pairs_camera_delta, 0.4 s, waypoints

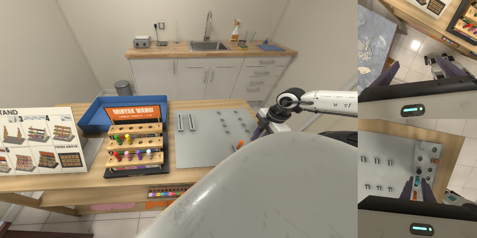R 377 113 585, 0 71 71, 6 71 -71, 28. L -450 191 145, 0 71 71, 80 -43 43, 128. Base. Head -37 45. Camera 561, 0 -71 -71

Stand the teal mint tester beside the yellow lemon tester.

R: position x=+0 y=+0 z=+0 grip=-28 | base forward=+0 left=+0 turn_left=+0.0
